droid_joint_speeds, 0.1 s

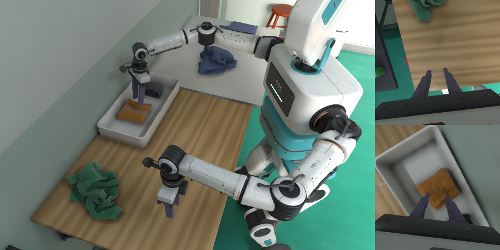R joints 94 35 -110 47 -74 73 -13, 640 -363 874, 12 4 -99, 38 -92 1, 51. L joints 91 38 -90 75 -90 90 -173, 559 256 910, 0 0 -100, -49 -87 0, 40. Torso joints 340. Base. Camera 623 746 1788, -15 -70 -70, -98 18 3

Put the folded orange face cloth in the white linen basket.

[-0.13, 0.12, 0.14, -0.02, 0.03, -0.01, -1.28, 0.68, 0.00, 0.01, 0.00, 0.01, 0.00, 0.00, 0.00, 0.69, 0.000, 0.000, 0.000, 0.00]
